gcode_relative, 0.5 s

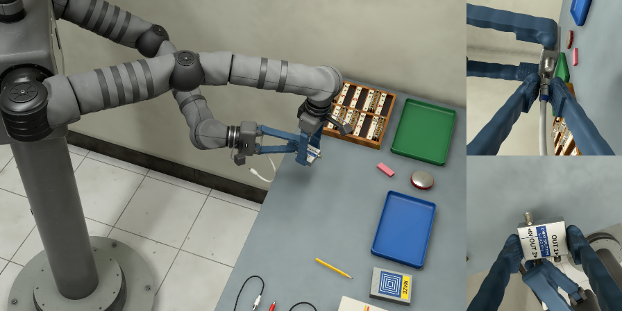R 718 -220 926, -3 3 -100, -72 -70 0, 54. L 701 -180 917, 96 -28 -5, -4 6 -100, 10. Camera 243 -1366 2241, 15 66 -74, 98 -21 2

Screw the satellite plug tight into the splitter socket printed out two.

T1 G91 G1 X0.0 Y0.0 Z0.0 A0.0 B0.0 C0.0 S43.7
T2 G91 G1 X-0.9 Y1.3 Z-1.8 A-6.0 B5.3 C0.2 S20.6
